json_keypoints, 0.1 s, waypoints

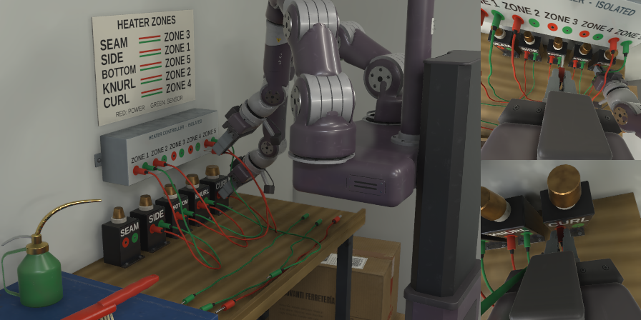R 566 -234 70, 69 3 -72, 4 -100 0, 13. L 462 -55 256, 69 3 -73, 4 -100 0, 11. Base. Camera -485 1351 680, 52 -82 -26, -85 -53 -1
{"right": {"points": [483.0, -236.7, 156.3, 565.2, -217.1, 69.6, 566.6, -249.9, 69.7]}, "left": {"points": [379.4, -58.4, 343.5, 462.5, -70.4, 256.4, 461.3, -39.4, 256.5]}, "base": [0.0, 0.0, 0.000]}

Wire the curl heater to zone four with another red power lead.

{"right": {"points": [478.1, -236.8, 156.9, 561.1, -208.8, 71.3, 563.3, -258.1, 71.5]}, "left": {"points": [404.7, -79.2, 334.2, 487.3, -85.5, 246.8, 486.5, -65.2, 246.9]}, "base": [-0.3, 0.3, 0.000]}
